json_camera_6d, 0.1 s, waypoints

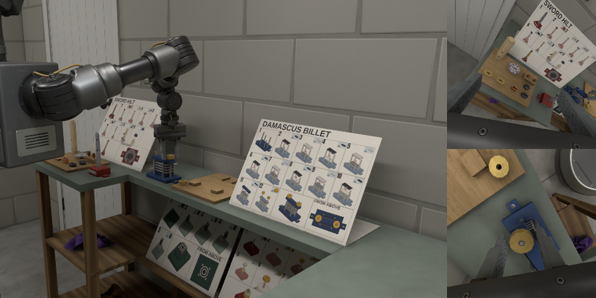R -199 26 1599, -1 97 22, -91 9 -41, 41. L -838 -270 1706, 59 53 61, 79 -23 -57, 110. Base. Camera 1306, 1 -97 -23
{"right": {"position": [-0.199, 0.026, 1.599], "rotation": [0.422, 0.207, -0.882, -0.906, 0.085, -0.414], "gripper": 0.041}, "left": {"position": [-0.838, -0.270, 1.706], "rotation": [0.160, -0.820, 0.549, 0.792, -0.225, -0.568], "gripper": 0.110}, "base": [0.000, 0.000, 0.000]}

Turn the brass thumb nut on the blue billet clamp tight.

{"right": {"position": [-0.199, 0.026, 1.599], "rotation": [0.975, 0.058, -0.216, -0.224, 0.216, -0.950], "gripper": 0.041}, "left": {"position": [-0.837, -0.270, 1.706], "rotation": [0.160, -0.820, 0.549, 0.792, -0.225, -0.568], "gripper": 0.110}, "base": [0.000, 0.000, 0.001]}
